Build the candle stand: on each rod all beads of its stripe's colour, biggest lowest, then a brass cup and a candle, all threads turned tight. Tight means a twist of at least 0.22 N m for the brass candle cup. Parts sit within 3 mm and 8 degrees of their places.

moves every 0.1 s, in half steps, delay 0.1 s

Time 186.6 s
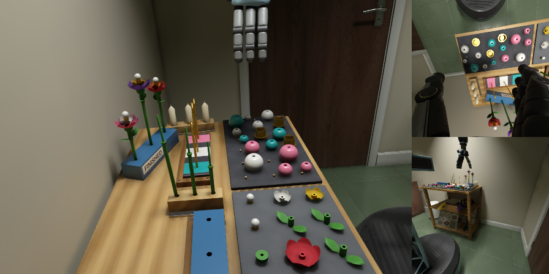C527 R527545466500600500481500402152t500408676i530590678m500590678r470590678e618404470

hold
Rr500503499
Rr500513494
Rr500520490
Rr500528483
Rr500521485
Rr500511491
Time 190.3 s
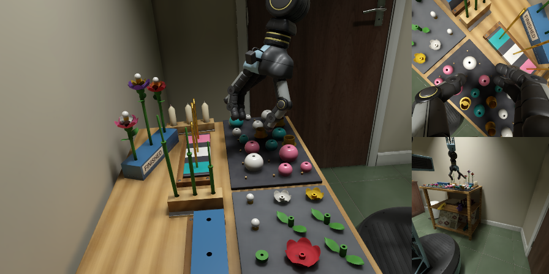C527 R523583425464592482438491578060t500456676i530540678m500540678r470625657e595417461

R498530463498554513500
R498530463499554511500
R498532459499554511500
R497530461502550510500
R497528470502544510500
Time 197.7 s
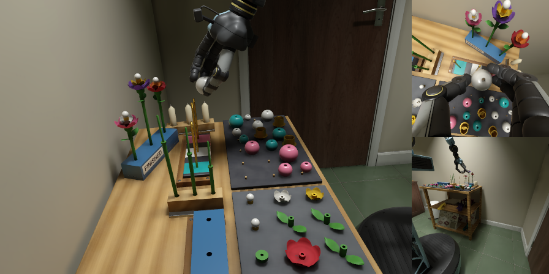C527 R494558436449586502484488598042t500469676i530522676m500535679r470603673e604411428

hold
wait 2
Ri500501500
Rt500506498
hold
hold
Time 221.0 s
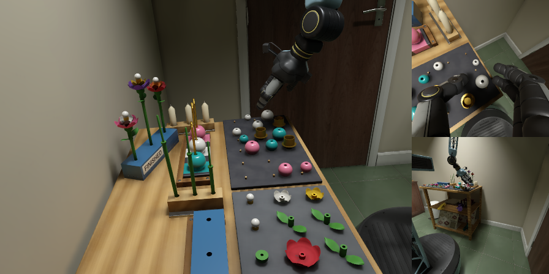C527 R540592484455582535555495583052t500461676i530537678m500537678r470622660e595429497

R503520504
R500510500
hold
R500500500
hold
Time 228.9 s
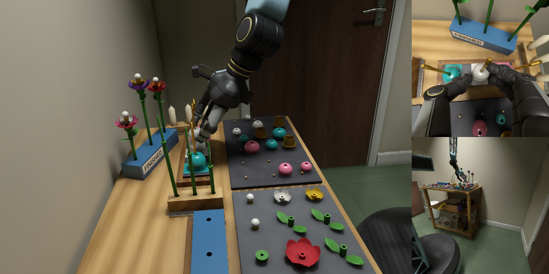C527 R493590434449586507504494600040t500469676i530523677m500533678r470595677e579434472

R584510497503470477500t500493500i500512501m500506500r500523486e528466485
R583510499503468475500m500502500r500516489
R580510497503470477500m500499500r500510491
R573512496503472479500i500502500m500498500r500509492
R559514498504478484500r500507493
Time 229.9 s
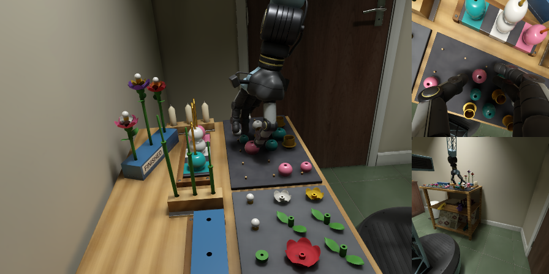C527 R522595433474596497466494594053t500461676i530537678m500538678r470618663e585428471

Rr500505496
Rr500503497
hold
hold
R502520501t500504500i500497500m500496500
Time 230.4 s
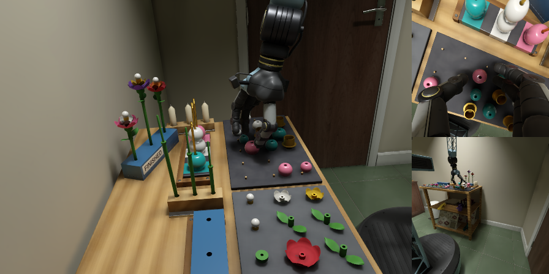C527 R522595433474596497466494594053t500461676i530537678m500538678r470624657e585428471

R501538503t500508500i500493500m500493500
R499546502t500511500i500490500m500490500
R499538502t500506500i500495500m500495500
R502520501t500506500i500495500m500495500
R500506500t500503499i500499500m500498499
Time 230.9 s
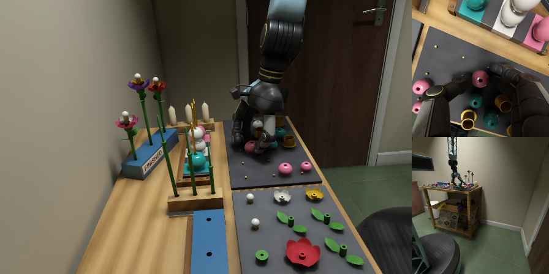C527 R522604434474596497466494594037t500469676i530529678m500530678r470625657e579433469

Rt500508498i500495499m500494499r500495504
R500502500t500512496i500492498m500489497r500493506
Rt500513496i500492498m500488497r500493506
R500500500t500513496i500493498m500486496r500492506
R499494502m500485496r500492506
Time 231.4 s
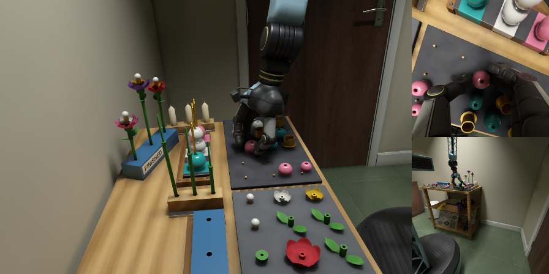C527 R522604433474596497466494594034t500472675i530520676m500530678r470618663e579434469

R496486503r500492506
R490472506m500484496r500492505
R479456514r500492505
R464440527r500492505
R453430537m500484496r500492505
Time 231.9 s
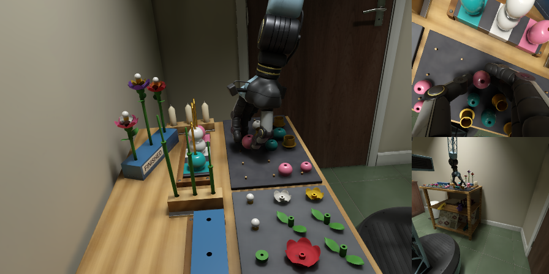C527 R519597436473596497466494594034t500473675i530518675m500531679r470606671e584429473

R443424543
R439420546
R437420547t500510497r500499500
R437422547i500501500m500485496
R438428545r500499500
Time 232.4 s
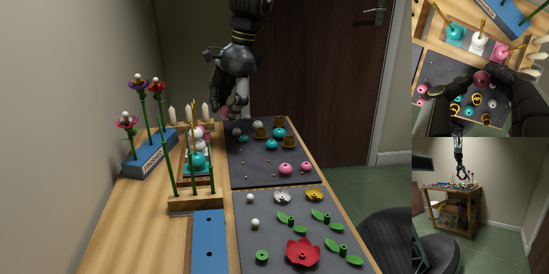C527 R504577447474596497466494594034t500473675i530518675m500531679r470599675e593429493

R444436541r500497501e515504532
R452452534
R463468524
R476486517
R488496510i500499500m500484495r500499501
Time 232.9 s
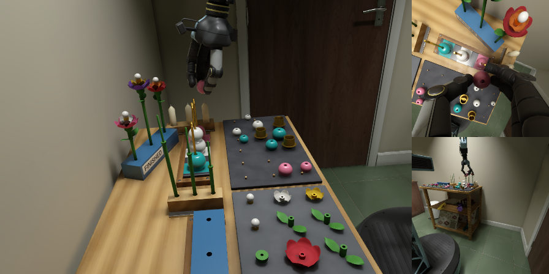C527 R491564456474597497466494594034t500473675i530518675m500531679r470596676e595431500

R496500503
hold
R500500500
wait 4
R493502496
R486504493
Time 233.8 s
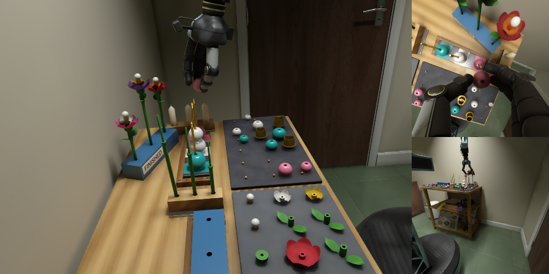C527 R490564457474596497466494594034t500473675i530518675m500531679r470595677e594432500

R479508492
R475510492
R481514493
R487516494
R495516497
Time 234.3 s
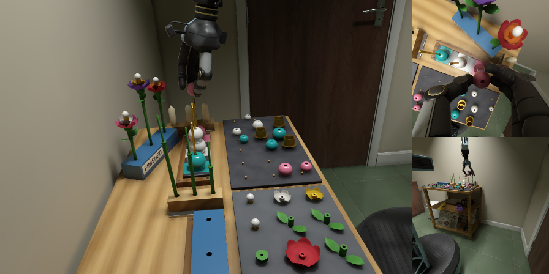C527 R485567454474597497466494594034t500473675i530517675m500531679r470595677e589436499

R500520500
R500536500
R501552498
R501570498
R503578499e466532488
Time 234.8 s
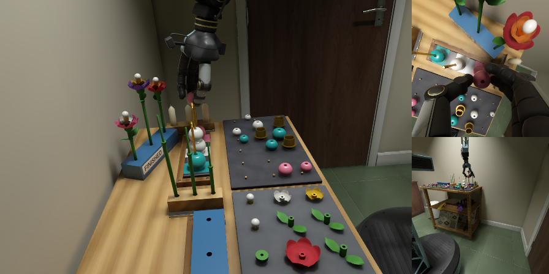C527 R484576454474596497466494594034t500473675i530517675m500531678r470595677e584441499

R503574499
R501560498
R503538499
R503520499
Rt500509498r500500499
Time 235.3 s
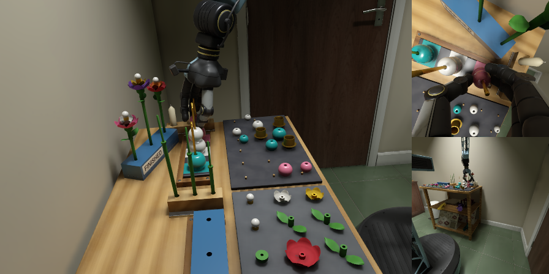C527 R484591454474596497466494594034t500473675i530517675m500531678r470595677e579447497

hold
R500502500500500500500
Ri500501500m500485496
Rt500506498m500489497
Rt500502499i500501500m500496499
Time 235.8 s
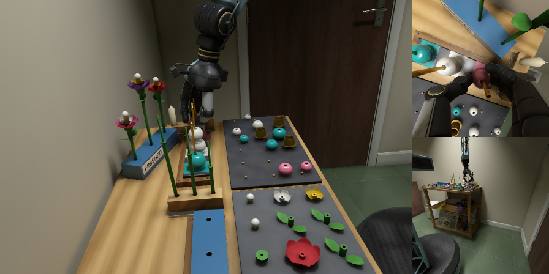C527 R484591454473596497466493594035t500473676i530518675m500532678r470595676e578447496

R503500499t500499500m500501500
R503492499
R504480500500502500500t500499500i500501500
R512470499500508500500t500499500m500500499
R523468498499514502500t500497500i500503500m500502500
R538480496498522504500t500492500i500511501m500506500r500512494
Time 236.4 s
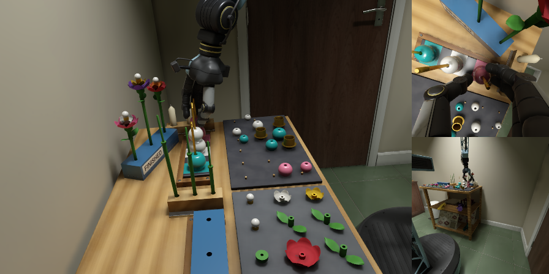C527 R487587454473596498471494596038t500471676i530520675m500533678r470595676e582442495

R549494495500530504500t500490500i500515502m500508500r500520489
R556502494500536504500i500514502m500505500
R557506493500536504500t500495500m500502500r500515490e511448414
R558508495498536504500m500499500r500512491e510454411
R559508493498536504500i500502501m500498500r500509493e510462411
